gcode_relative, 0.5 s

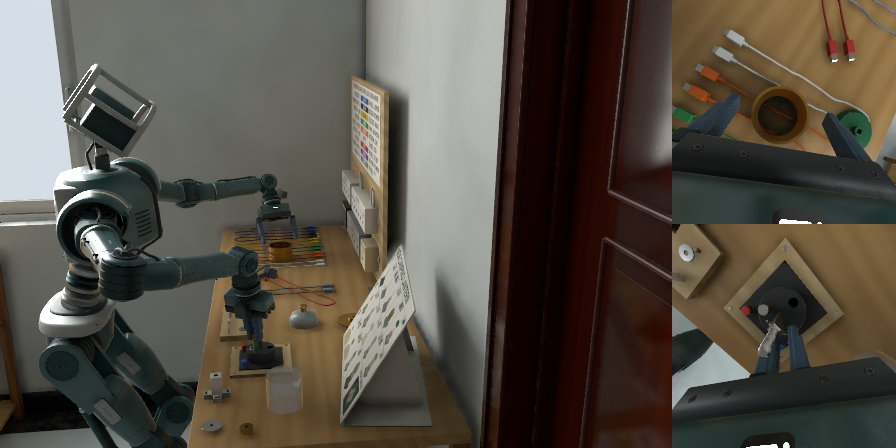R 410 -290 85, 10 18 -98, 87 -50 0, 13. L 499 489 83, 17 -54 -83, -95 -30 0, 109. Base. Camera 440 -1783 805, 11 95 -29, 99 -12 -1

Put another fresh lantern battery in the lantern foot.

T1 G91 G1 X-0.2 Y-0.1 Z-11.4 A0.0 B0.0 C0.0 S8.7
